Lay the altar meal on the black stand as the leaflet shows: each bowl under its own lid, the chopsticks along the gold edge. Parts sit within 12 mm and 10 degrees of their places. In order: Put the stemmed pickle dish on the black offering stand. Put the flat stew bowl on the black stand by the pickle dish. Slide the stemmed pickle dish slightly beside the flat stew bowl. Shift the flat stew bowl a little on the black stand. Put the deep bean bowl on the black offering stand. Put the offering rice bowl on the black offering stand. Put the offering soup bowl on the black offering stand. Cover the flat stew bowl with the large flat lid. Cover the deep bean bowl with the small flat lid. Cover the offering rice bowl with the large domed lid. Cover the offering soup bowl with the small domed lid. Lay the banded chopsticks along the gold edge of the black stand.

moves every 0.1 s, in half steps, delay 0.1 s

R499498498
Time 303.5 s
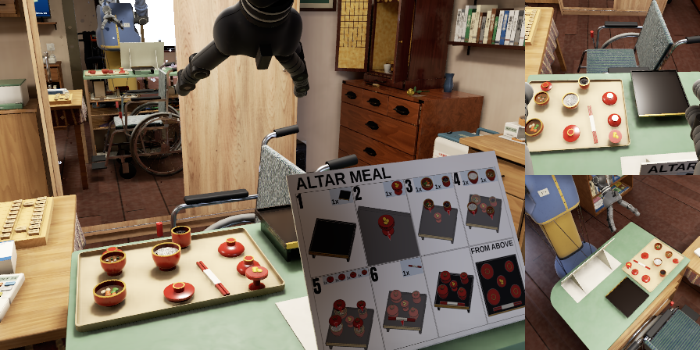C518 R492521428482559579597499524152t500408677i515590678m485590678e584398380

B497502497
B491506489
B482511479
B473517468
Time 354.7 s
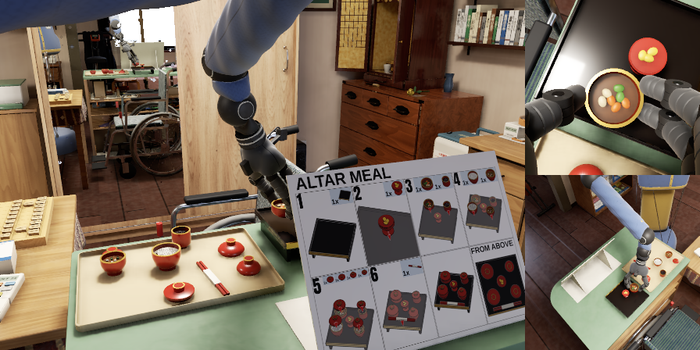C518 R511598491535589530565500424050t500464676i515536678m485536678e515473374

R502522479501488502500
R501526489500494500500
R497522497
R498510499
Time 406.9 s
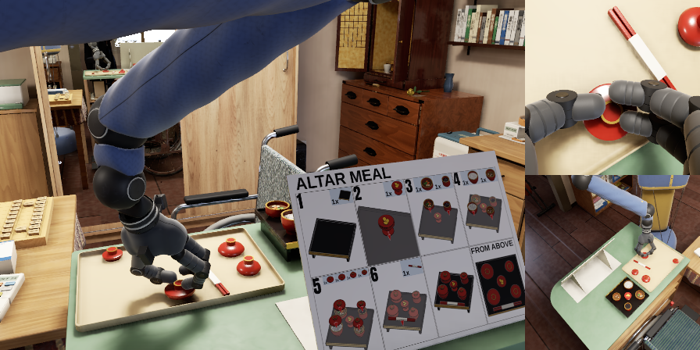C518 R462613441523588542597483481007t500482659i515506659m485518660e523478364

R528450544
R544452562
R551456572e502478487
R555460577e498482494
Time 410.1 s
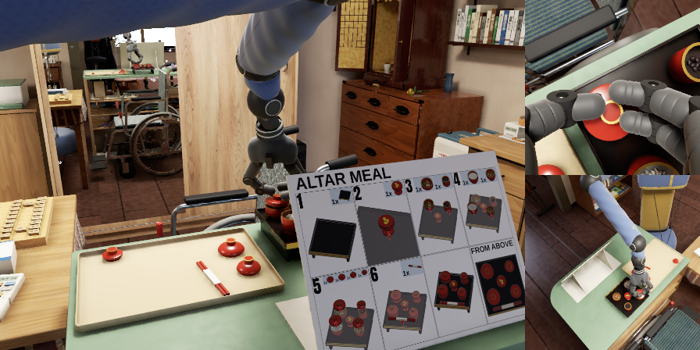C518 R509599509512592537598495481007t500482659i515506659m485518660e514479376

R499500502507500496500
R495502497514500492500
R493504492515500489500
R493502492516500491500
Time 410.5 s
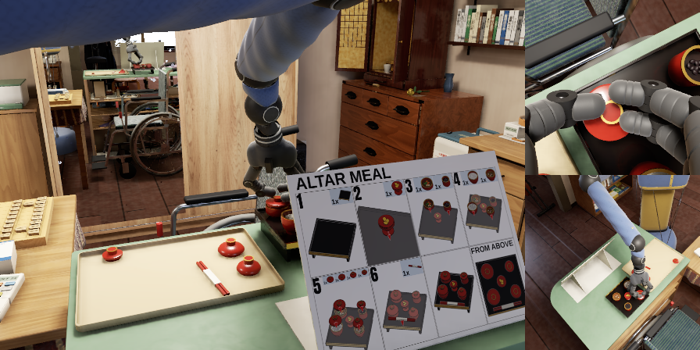C518 R509600509516588544598492480007t500482659i515506659m485518660e517480373

R494500495511500495500
hold
hold
hold
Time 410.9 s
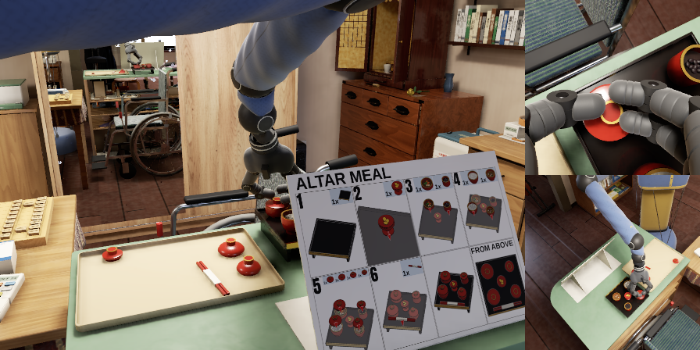C518 R509600509518586548597491480007t500482659i515506659m485518660e519481371

Rt500503499
Rt500501500m500499500
Rt500499500i500501500m500501500
Rt500497500i500503500m500502500
Rt500496500i500504500m500504500
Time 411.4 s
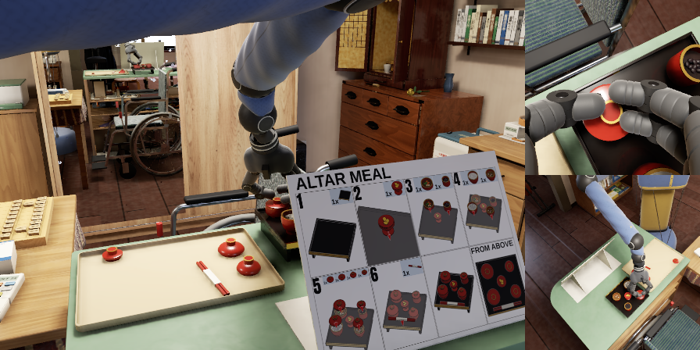C518 R509600509518586548597491480009t500481659i515507659m485518660e519481371

Rt500495500i500506500m500505500
Rt500495500i500515501m500506500
Rm500503499
hold
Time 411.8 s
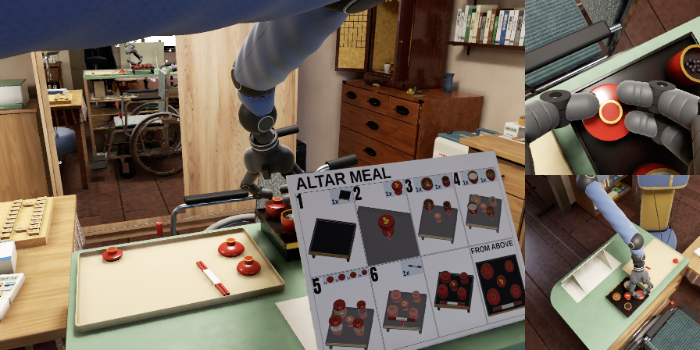C518 R509600509518586548597491480023t500475659i515519659m485524660e519481371

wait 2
Rm500500501
R496494499
R496476499
R486460496
